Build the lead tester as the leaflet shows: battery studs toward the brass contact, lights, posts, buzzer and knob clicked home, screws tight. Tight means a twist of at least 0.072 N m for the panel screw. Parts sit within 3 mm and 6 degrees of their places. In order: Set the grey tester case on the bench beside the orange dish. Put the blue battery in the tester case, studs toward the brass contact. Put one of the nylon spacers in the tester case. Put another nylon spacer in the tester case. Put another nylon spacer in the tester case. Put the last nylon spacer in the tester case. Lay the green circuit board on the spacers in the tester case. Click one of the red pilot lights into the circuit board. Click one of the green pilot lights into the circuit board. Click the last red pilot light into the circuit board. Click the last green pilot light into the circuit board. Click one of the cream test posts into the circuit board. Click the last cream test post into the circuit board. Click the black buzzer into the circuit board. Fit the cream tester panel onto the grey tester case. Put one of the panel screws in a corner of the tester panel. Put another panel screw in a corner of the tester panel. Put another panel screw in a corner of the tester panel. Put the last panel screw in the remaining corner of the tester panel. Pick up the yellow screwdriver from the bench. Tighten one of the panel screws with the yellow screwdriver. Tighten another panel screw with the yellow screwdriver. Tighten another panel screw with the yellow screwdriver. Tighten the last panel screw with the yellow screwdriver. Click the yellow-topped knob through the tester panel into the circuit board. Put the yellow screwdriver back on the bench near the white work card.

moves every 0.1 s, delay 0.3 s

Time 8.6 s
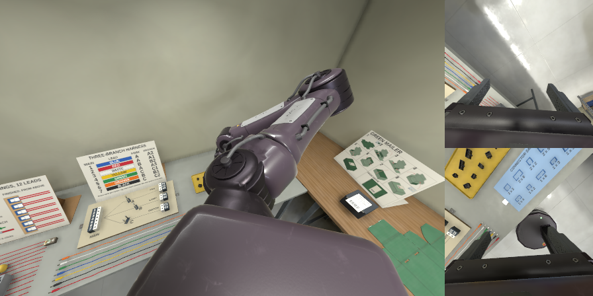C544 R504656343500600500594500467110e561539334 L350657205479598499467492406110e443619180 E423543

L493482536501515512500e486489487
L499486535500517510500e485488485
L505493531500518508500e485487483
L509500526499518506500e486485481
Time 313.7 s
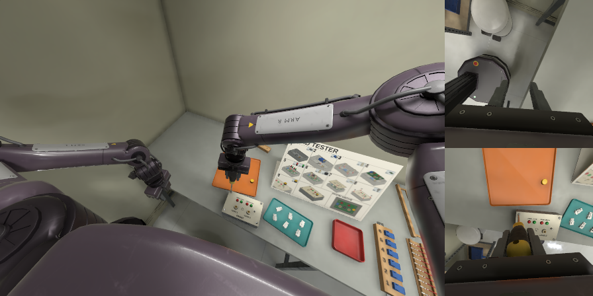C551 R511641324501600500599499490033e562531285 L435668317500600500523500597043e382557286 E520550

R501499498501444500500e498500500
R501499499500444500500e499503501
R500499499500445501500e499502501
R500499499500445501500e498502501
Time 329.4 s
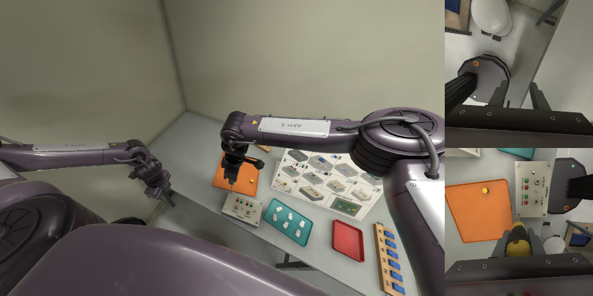C551 R511643323501600499470499404033e569547287 L435668317500600500523500597043e382557286 E520550

R501498498501500500500
R501498498501504500500
R501498499500501500500
R500498499500496500500
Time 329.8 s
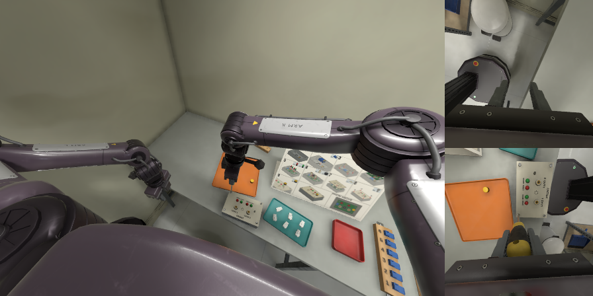C551 R511643323501600499474499404033e569546287 L435668317500600500523500597043e382557286 E520550

R500498498500499500500
R500498498500504500500
R501498498500501500500
R501497498500496500500
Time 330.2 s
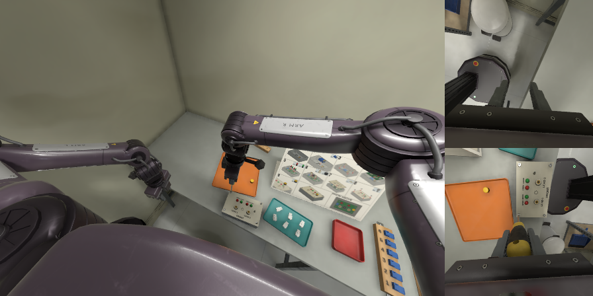C551 R511643323500600500473500404033e569546287 L435668317500600500523500597043e382557286 E520550

R501496499
R501495499500501500500
R500496498500503500500
hold
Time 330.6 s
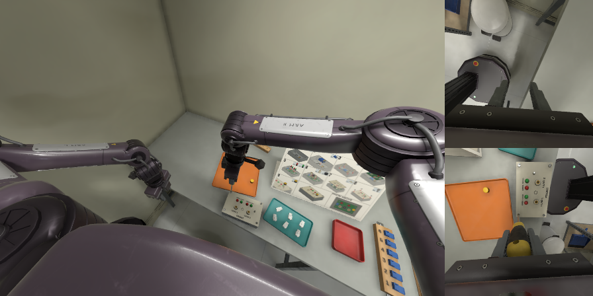C551 R511642323501600499473500404033e569546287 L435668317500600500523500597043e382557286 E520550

hold
R501499499
hold
hold
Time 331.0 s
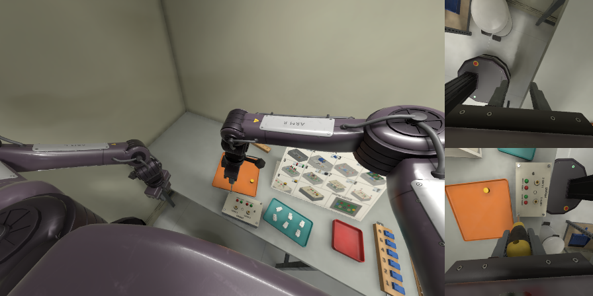C551 R511641323501600499472499404033e569546287 L435668317500600500523500597043e382557286 E520550

R501495499e497494500
R501491498501498500500e497487499
R503489497501489500500e497483498
R507490496500479500500e500484497
R512493494500466500500
R515497493500455501500
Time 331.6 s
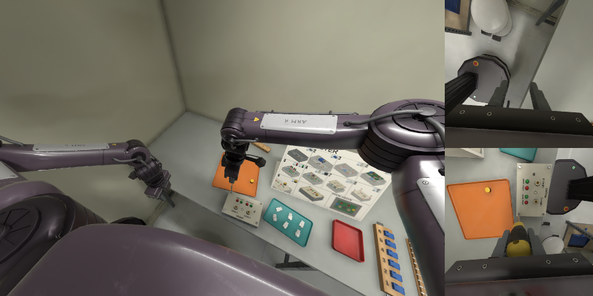C551 R511639323501600500475500403033e569543287 L435668317500600500523500597043e382557286 E520550

R517499493500450501500
R517499493500447500500
R516499492500446500500
R516498493500447500500
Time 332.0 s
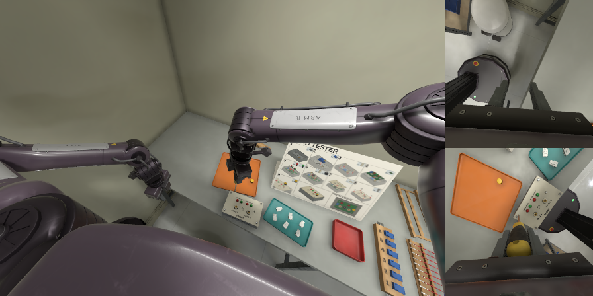C551 R516637321500600500532500405033e572535285 L435668317500600500523500597043e382557286 E520550

R517498493501447500500e502481492
R517499492500447500500e500480492
R517499492500447500500e500482492
R517498493500447501500e499483492
